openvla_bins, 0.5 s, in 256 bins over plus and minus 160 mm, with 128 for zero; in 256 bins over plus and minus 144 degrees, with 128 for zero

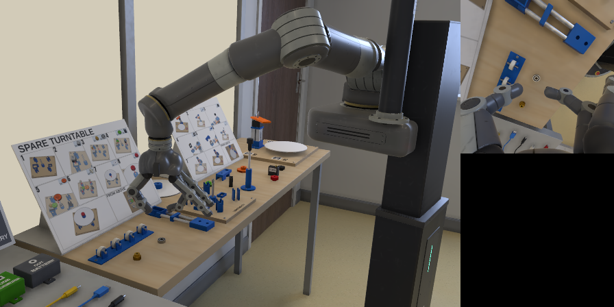R -182 152 1189, -2 95 31, 100 3 -3, 38, tips 0 -39 164, 30 125 157, 0 23 160, -30 125 157. Base. Camera 1356, 3 -96 -27

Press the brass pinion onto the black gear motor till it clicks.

103 150 78 127 121 126 41 128 134 127 128 128 128 128 127 128 128 128 128 128 128 128
